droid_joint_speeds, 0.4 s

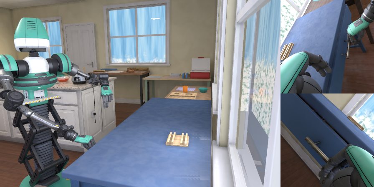R joints 58 15 -96 49 0 1 72, 596 6 724, 25 23 -94, 71 62 34, 0, tips 16 40 124, 24 50 125, 6 47 123, -10 42 61, -22 40 55. L joints 28 57 -26 111 65 -66 -3, 484 236 950, -1 0 -100, -82 57 1, 48, tips 15 -15 124, 24 -78 125, 7 -78 126, -10 -40 66, -21 -39 59. Torso joints 308. Base. Camera 1566 -769 1329, -59 78 -20, 80 60 -3

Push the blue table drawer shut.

[0.03, -0.11, -0.05, -0.20, 0.03, 0.09, 0.03, 1.00, 0.000, 0.000, 0.000, 0.000, 0.000, 0.000, 0.000, 0.000, 0.000, 0.000, 0.000, 0.000, 0.000, 0.000, 0.000, 0.00, 0.00, 0.00, 0.01, 0.00, 0.00, 0.00, 0.50, 0.000, 0.000, 0.000, 0.000, 0.000, 0.000, 0.000, 0.000, 0.000, 0.000, 0.000, 0.000, 0.000, 0.000, 0.000, 0.000, 0.000, 0.000, 0.000]
